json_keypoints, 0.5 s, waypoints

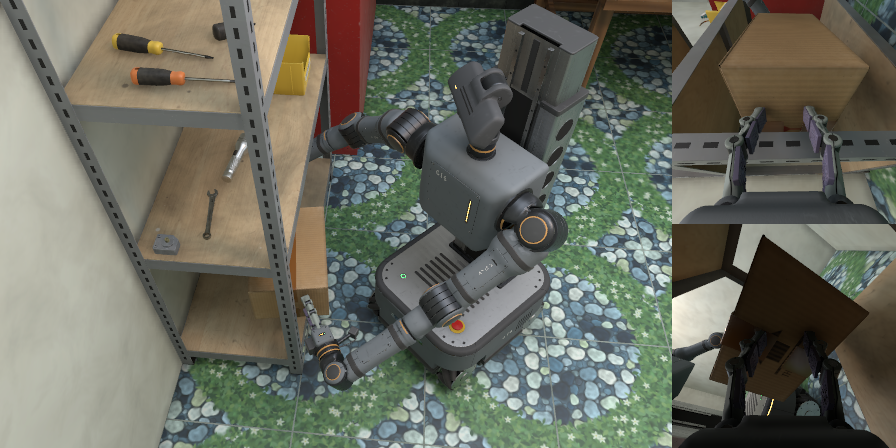R 350 -471 360, 59 81 -3, 37 -31 -88, 53. L 484 -158 367, -28 -96 -3, -2 4 -100, 54. Camera 940 591 1812, -38 -50 -78, -78 63 -2
{"right": {"points": [279.7, -567.8, 363.7, 336.8, -459.7, 391.8, 364.0, -482.1, 327.6]}, "left": {"points": [517.1, -43.0, 371.1, 482.9, -156.7, 330.4, 484.5, -159.6, 404.3]}}

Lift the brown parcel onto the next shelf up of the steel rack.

{"right": {"points": [254.0, -545.6, 342.8, 308.9, -437.0, 370.8, 335.6, -456.9, 310.4]}, "left": {"points": [489.9, -43.7, 348.5, 448.0, -155.8, 312.5, 450.0, -157.2, 382.3]}}
